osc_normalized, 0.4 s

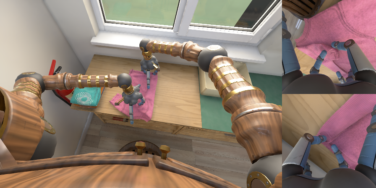R 742 28 870, 0 -19 -98, 0 98 -19, 30, tips 0 -25 179, 146 0 158, 0 25 179, -144 0 160. L 458 101 871, 0 -20 -98, 0 98 -20, 30, tips 0 25 179, 146 0 158, 0 -25 179, -145 0 159. Base. Camera 102 12 1705, 46 7 -88, 15 -99 0

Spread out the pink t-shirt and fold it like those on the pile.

[0.012, 0.108, -0.026, 0.283, -0.014, 0.003, 0.69, 0.000, 0.000, 0.000, 0.000, 0.000, 0.000, 0.000, 0.000, 0.000, 0.000, 0.000, 0.000, -0.001, 0.131, -0.014, 0.293, 0.004, 0.003, 0.69, 0.000, 0.000, 0.000, 0.000, 0.000, 0.000, 0.000, 0.000, 0.000, 0.000, 0.000, 0.000, 0.000, 0.000, 0.000]
